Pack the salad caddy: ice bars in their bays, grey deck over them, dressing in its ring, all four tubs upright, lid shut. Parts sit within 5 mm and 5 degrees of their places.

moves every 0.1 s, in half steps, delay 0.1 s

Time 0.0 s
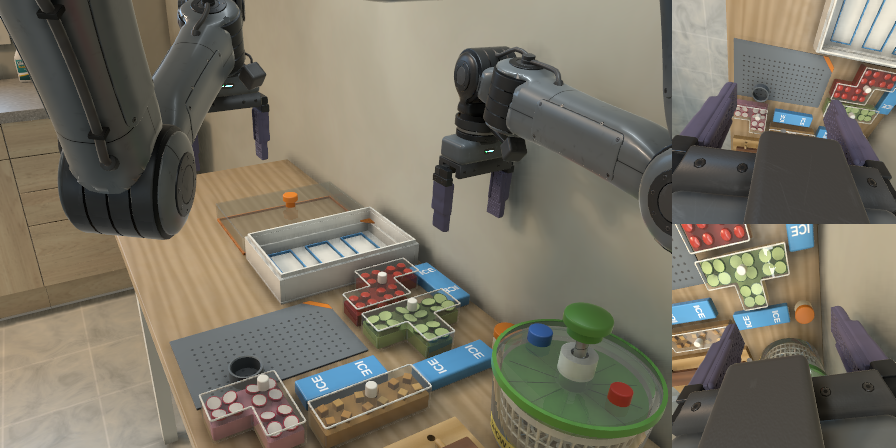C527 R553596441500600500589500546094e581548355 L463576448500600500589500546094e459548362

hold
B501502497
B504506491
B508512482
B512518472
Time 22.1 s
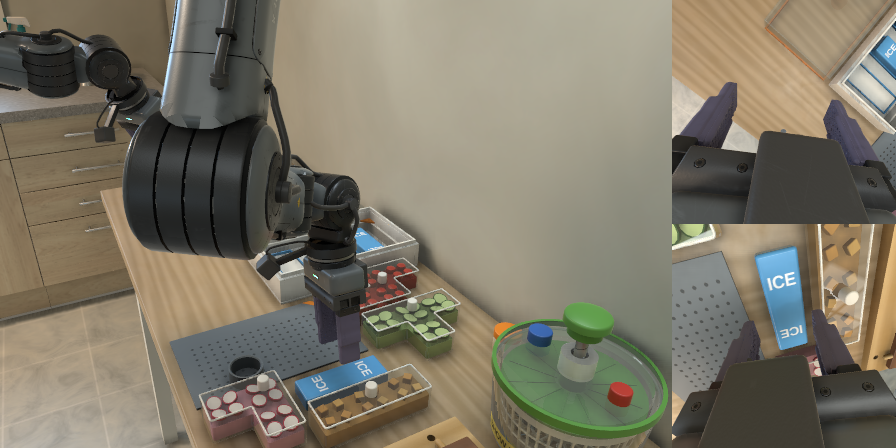C527 R504631408508598483544481412057e480540341 L425592503527587542584500446094e325529460

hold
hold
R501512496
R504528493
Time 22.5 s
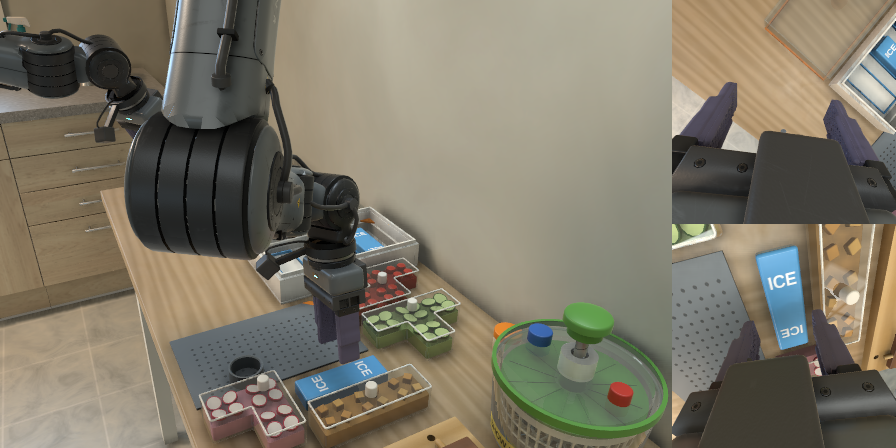C527 R504632408508598483544481412057e479540341 L425592503527587542584500446094e325529460

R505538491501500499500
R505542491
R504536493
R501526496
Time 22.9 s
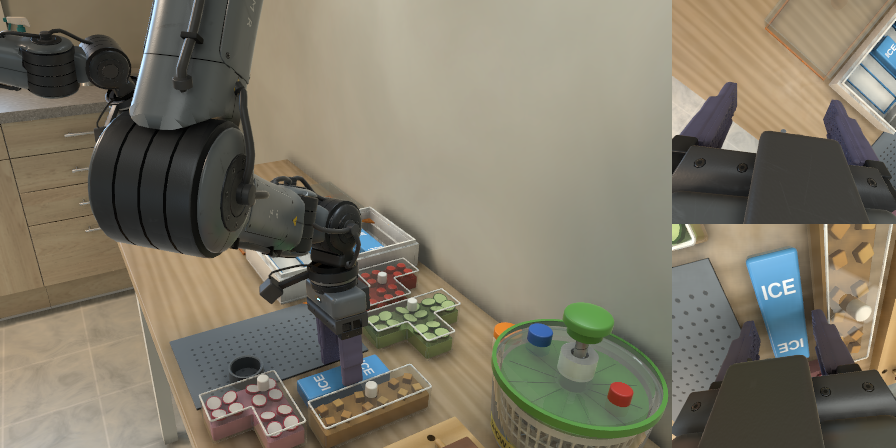C527 R505641406508598483544481412057e473541345 L425592503527587542584500446094e325529460

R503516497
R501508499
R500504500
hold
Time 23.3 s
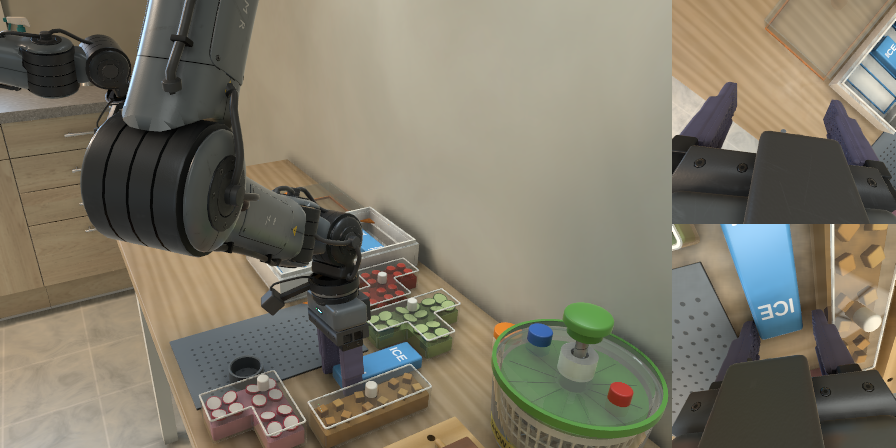C527 R505643406508598483544481412057e472542346 L425592503527587542584500446094e325529460

hold
hold
R500478503500500500494
R497458506500498500500
R500456506500484500500
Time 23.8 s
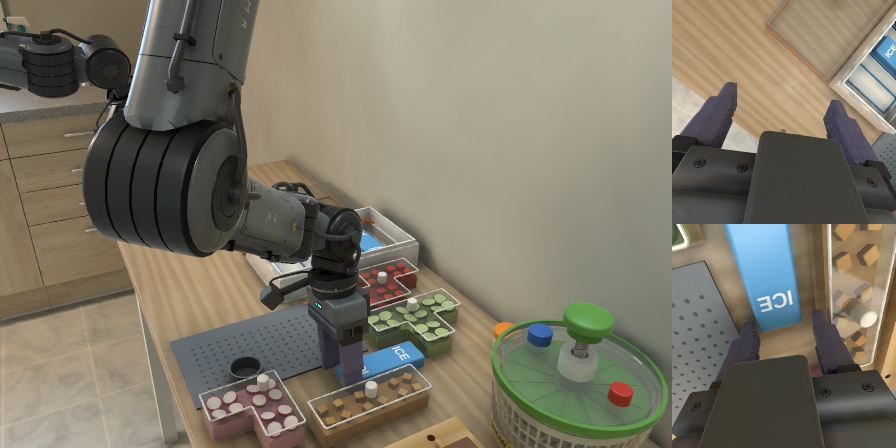C527 R505639406508598483544481412057e474541344 L425592503527587542584500446094e325529460

R506464506501466501500
R511474505501452501500
R511482505503442503500
R513488507503438503500
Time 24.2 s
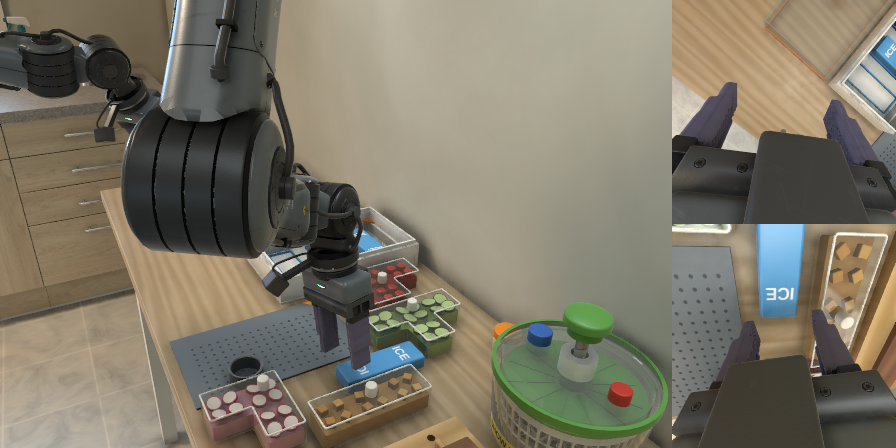C527 R507632408512599488572483433057e483538337 L425592503527587542584500446094e325529460

R510490507501438504500
R510490507501438504500
R510492507501438504500
R511494508501438504500
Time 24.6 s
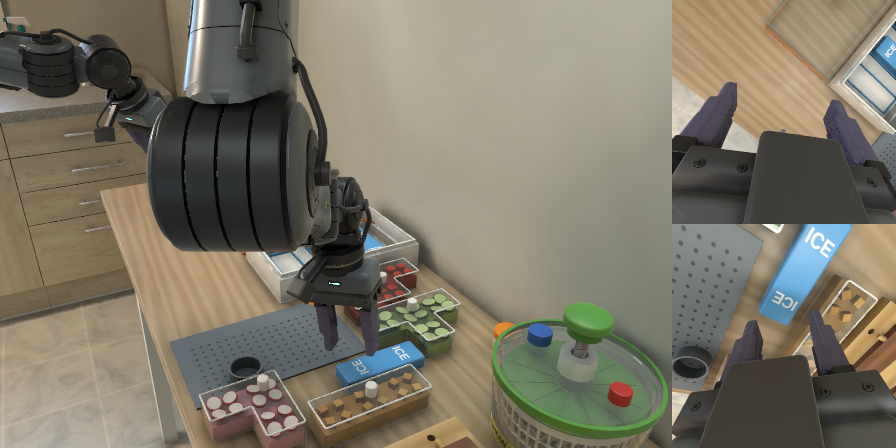C527 R509631409514599495594485468051e487535333 L425592503527587542584500446094e325529460

R511496508501438504500
R510496504501438504500
R510496504500438503500
R509498505499438504500
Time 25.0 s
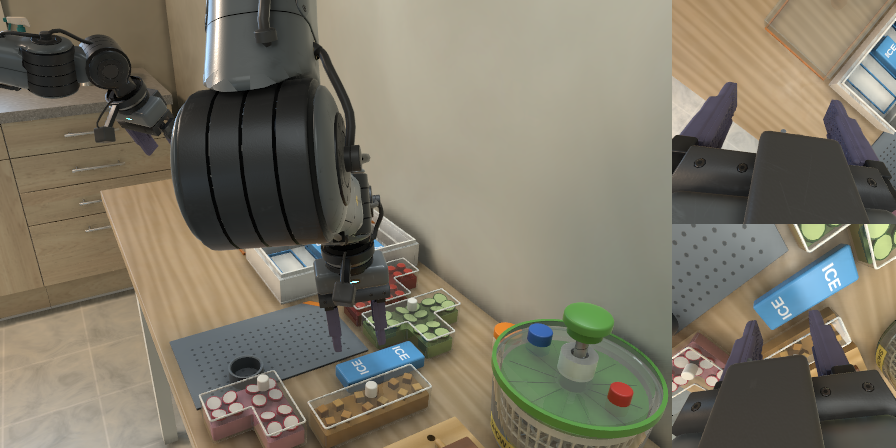C527 R512629410511599502597489522051e494532330 L425592503527587542584500446094e325529460

R511498508499438504500
R509498505499438504500
R510498504499438504500
R510500504497438503500
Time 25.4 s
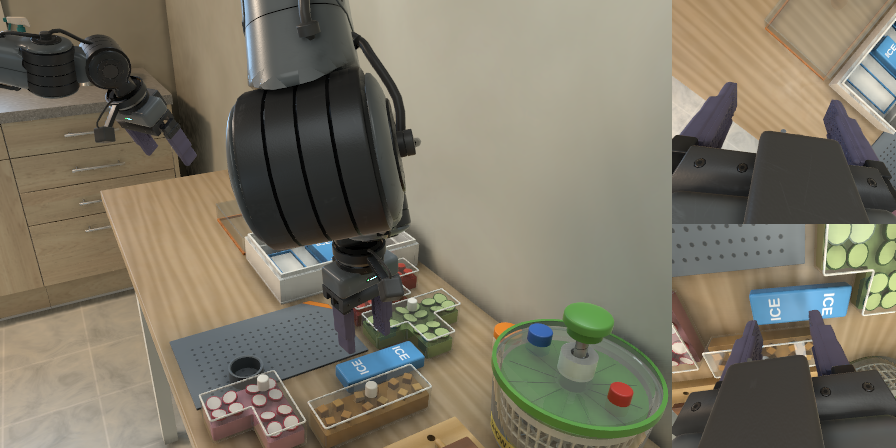C527 R514629412506600505575492565051e502532331 L425592503527587542584500446094e325529460

R509500505497438503500
R510500504497438503500
R510500504496438501500
R510502504496438501500
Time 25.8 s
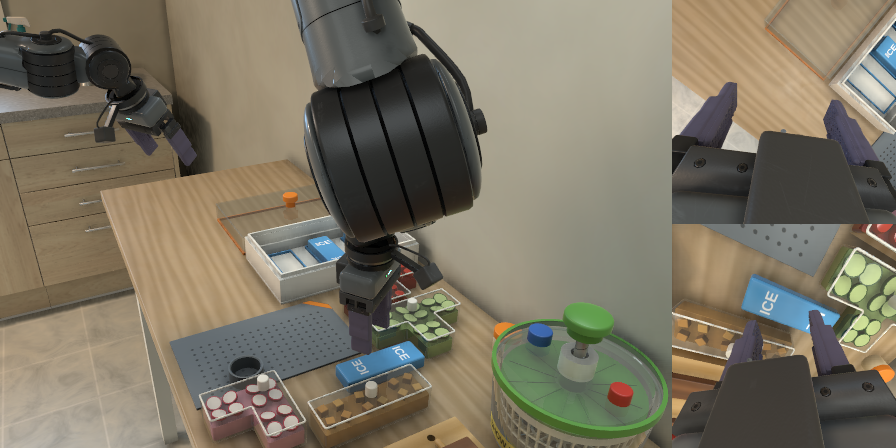C527 R516629413503600505536495593051e514531334 L425592503527587542584500446094e325529460

R510502504496440501500e543498519
R511502503496440501500e540498522
R509504503496438501500e541496523
R510506504497442500500e539494520
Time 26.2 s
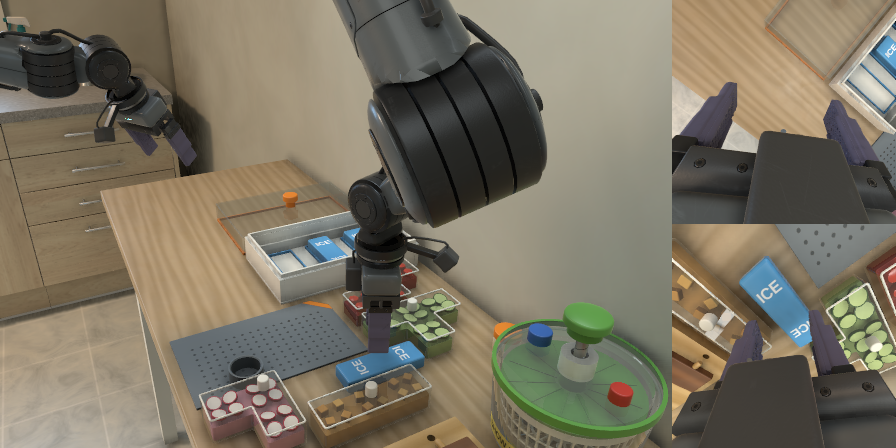C527 R518630414500600502489498599051e524530339 L425592503527587542584500446094e325529460

R509506503497448500500e531496519
R507508501497460500500
R506508503499476499500
R501506501500488500500
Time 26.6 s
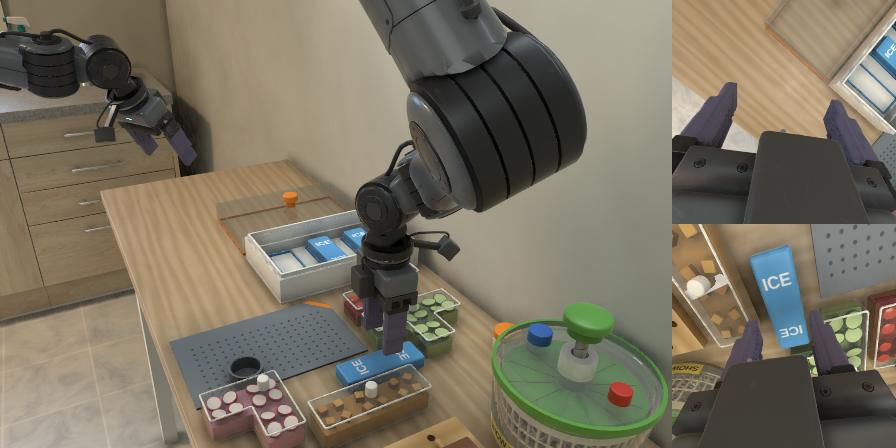C527 R520631414500600500459500591051e529530343 L425592503527587542584500446094e325529460

hold
hold
hold
R500514500
R497530500499500499500
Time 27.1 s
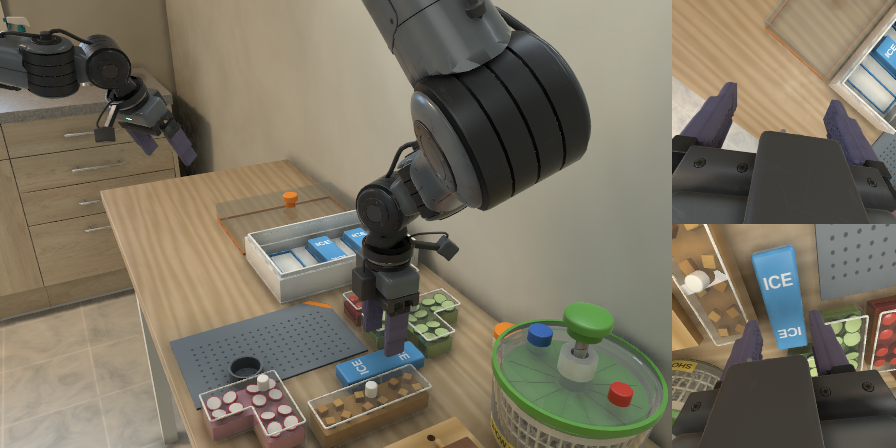C527 R520632414500600501457499590051e529530343 L425592503527587542584500446094e325529460

R497540500499498499500
R497542500
R499536499
R500526500
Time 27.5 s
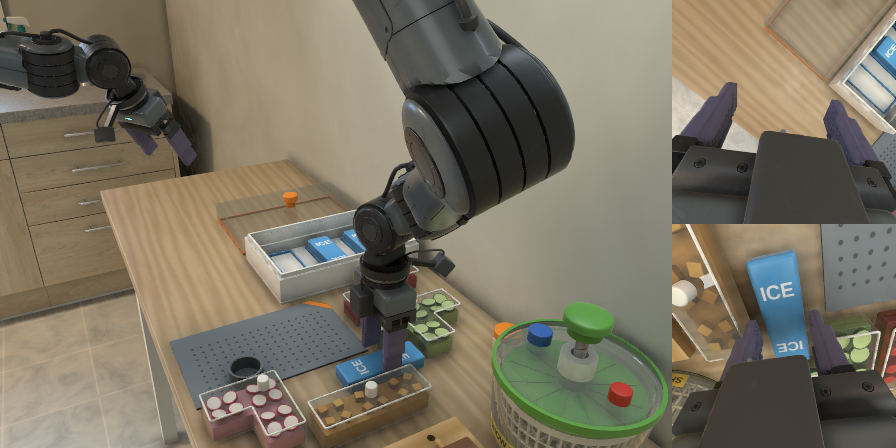C527 R519641414500600500456500590051e528533346 L425592503527587542584500446094e325529460

R501516501
R500508500
R499504499
hold
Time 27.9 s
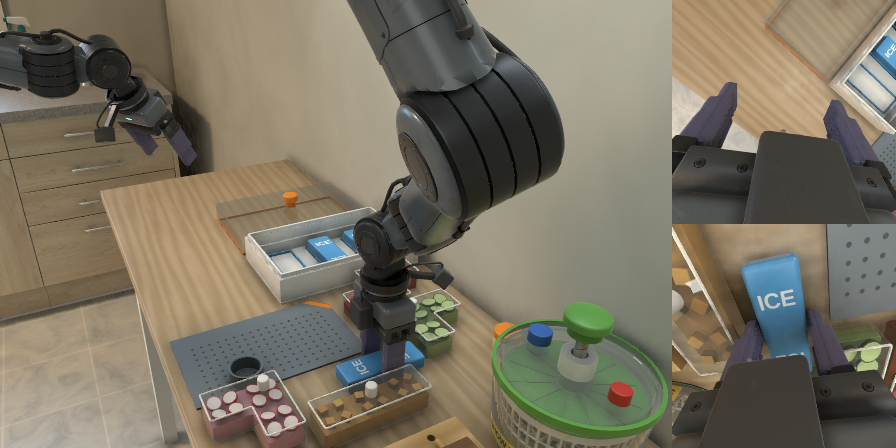C527 R520644414500600500456500590051e527533347 L425592503527587542584500446094e325529460

hold
hold
R500500500500500500460
R500500500500500500460
R500500500500500500460
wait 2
R500500500500500500460
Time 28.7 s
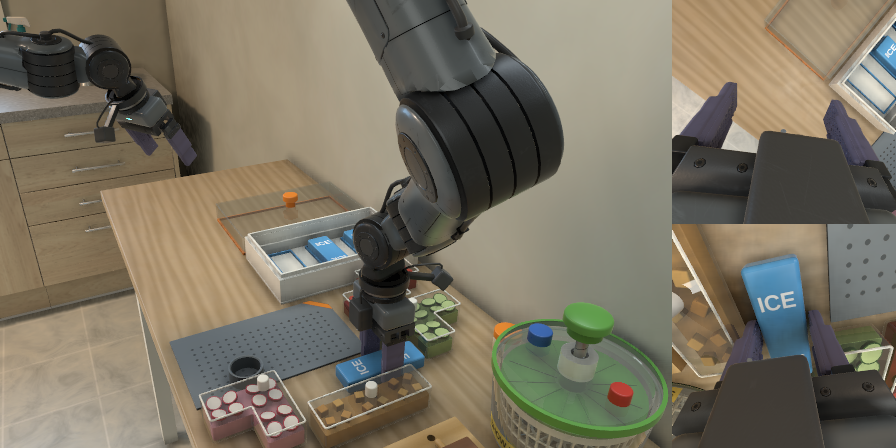C527 R519644414500600500456500590045e527533347 L425592503527587542584500446094e325529460

R500500500500500500490
R500500500500500500490
R500486500500500500490
R500464500
R497444509500504500500
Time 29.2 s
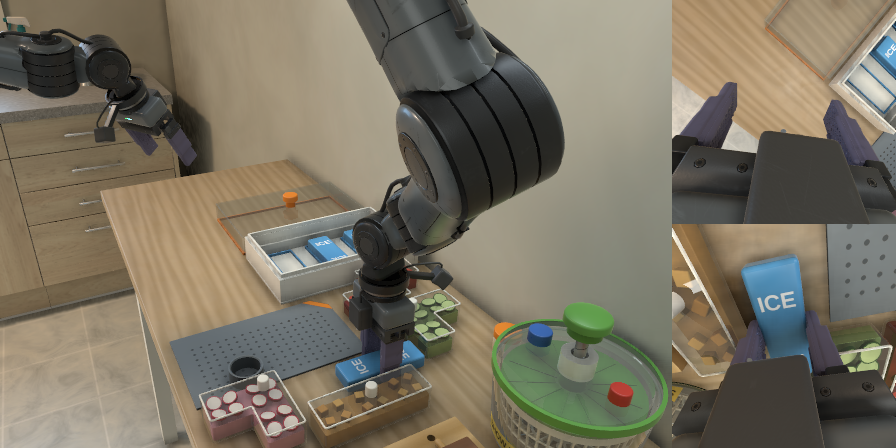C527 R519642414500600500457500590044e528532345 L425592503527587542584500446094e325529460

R488434524500514500500
R475440546500528500500e463530512
R463454567499542501500e434558537
R455466581499550501500e415570560
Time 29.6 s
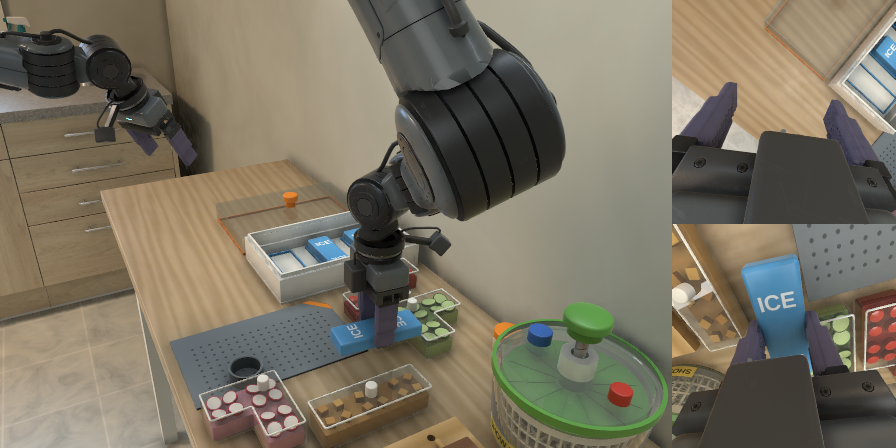C527 R516629421500600500471500596044e521538348 L425593503527587542584500446094e325529460

R456476589499554499500e405568573
R454484589499554499500e404560577
R452488587500554500500e412544577
R454492586500554500500e429530571
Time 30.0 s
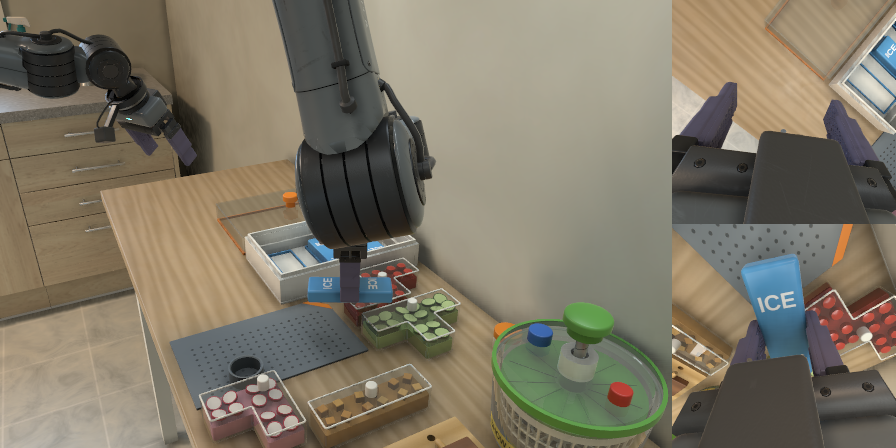C527 R505624440500600499512500599044e500551365 L425592503527587542584500446094e325529460

R455494587500554500500e455520565
R455496587500554500500e477514561
R455498587501554499500e493510562
R454502586501552499500
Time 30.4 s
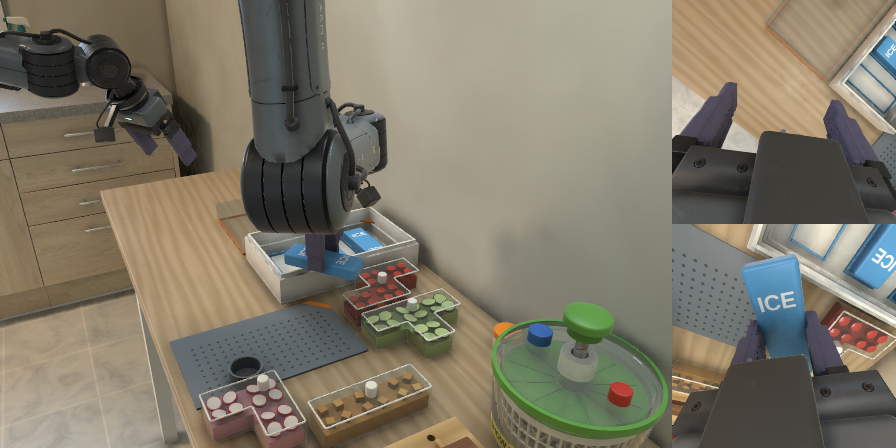C527 R495623460500600499552501585044e493554380 L425592503527587542584500446094e325529460

R454506586500552500500
R456510583501552501500
R460516576503546500500
R470530554501534499500
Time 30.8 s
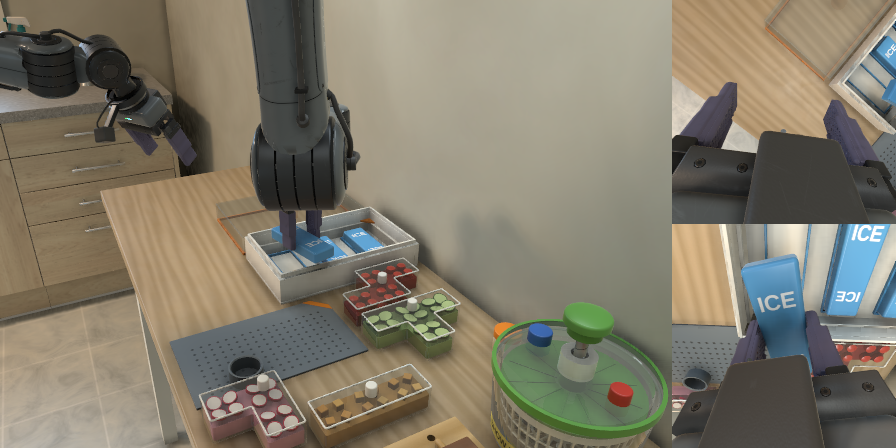C527 R485625479500600499581501558044e494554395 L425592504527587542584500446094e325529460

R484550531500520500500
R495558511501508501500
R499552501501502501500
R500536500
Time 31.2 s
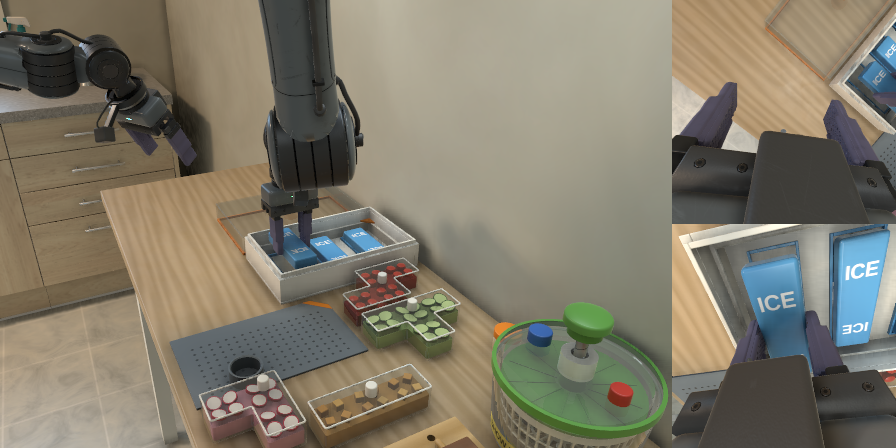C527 R482636485500600500589500546044e497553403 L425592503527587542584500446094e325529460

R500516500
hold
hold
hold
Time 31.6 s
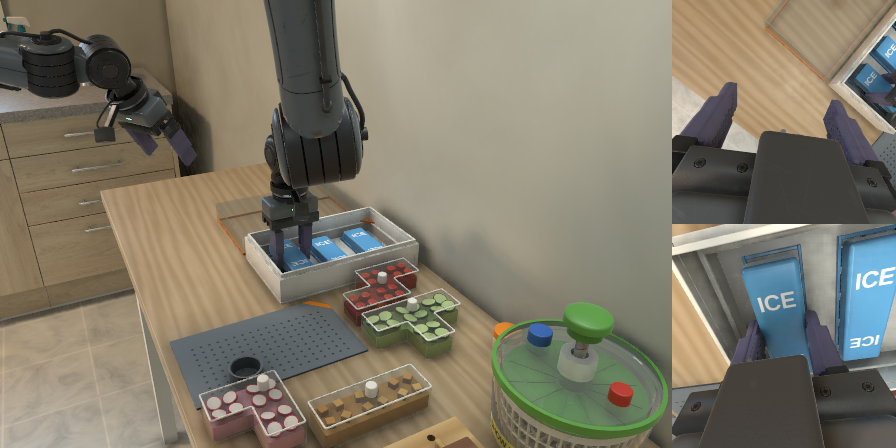C527 R482639485500600500589500546044e497553403 L425592503527587542584500446094e325529460

R500502500
R501506499499502499500
R501508499
R500508500
R499508501
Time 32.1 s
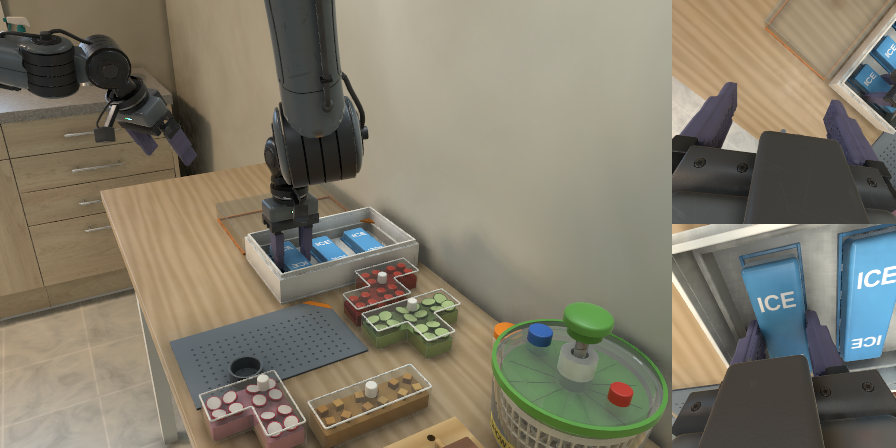C527 R482641485500600499589500546044e497552404 L425592503527587542584500446094e325529460

R499510501
R500508500
hold
hold
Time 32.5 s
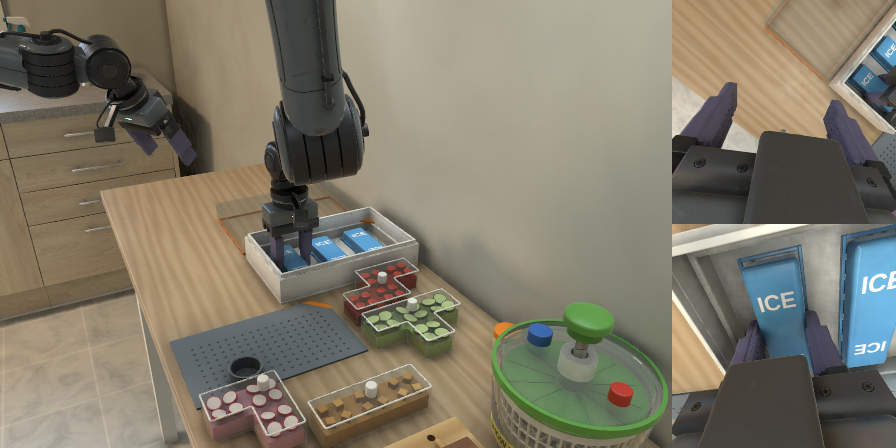C527 R482642485500600499589500546044e498552405 L425592503527587542584500446094e325529460

R500502500500500500518
hold
hold
hold
hold
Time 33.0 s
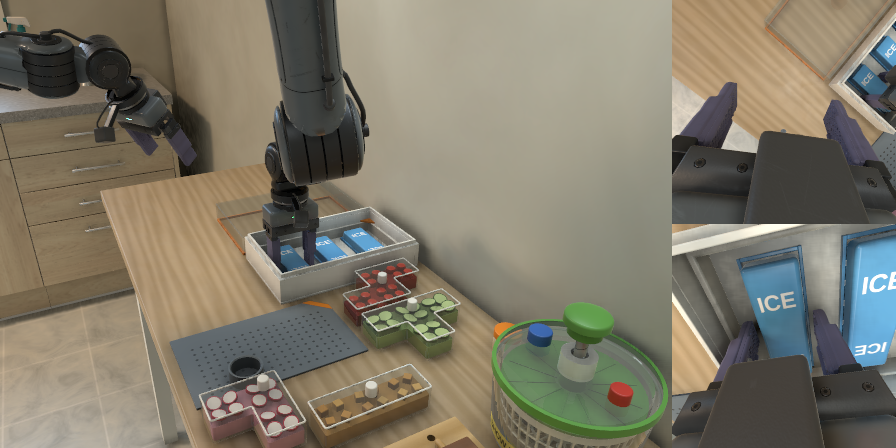C527 R482643485500600499589500546063e498552405 L425592503527587542584500446094e325529460

hold
R500486500
R500462500
R499444496
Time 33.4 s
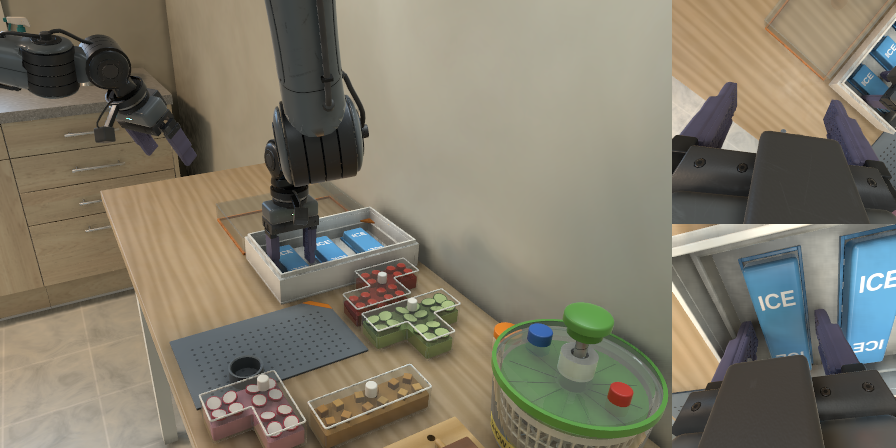C527 R482640485500600499589500546062e497552404 L425592503527587542584500446094e325529460

R498436487500498500500
R495442462500496500500
R490460421500492500500
R484478387499488499500
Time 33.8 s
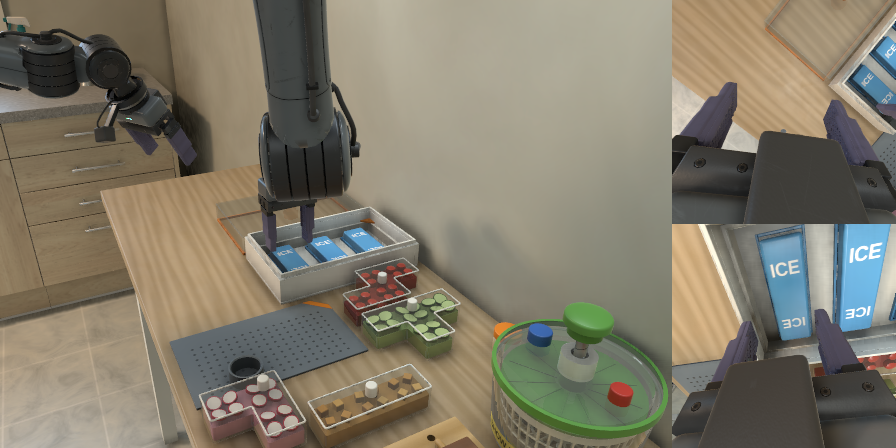C527 R480626476500600500587500549062e494554390 L425592504527587542584500446094e325529460

R481488370499488499500
R480494367500486500500
R479500366500486500500
R479504366499486501500
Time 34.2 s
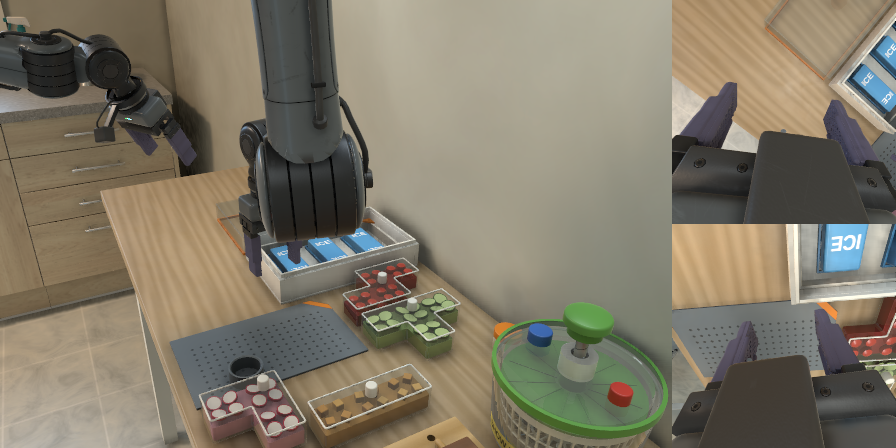C527 R477624451501600500583499556062e497553370 L425592503527587542584500446094e325529460

R479508369499486501500
R478514373500488500500
R481520382500488500500
R487526404499490501500
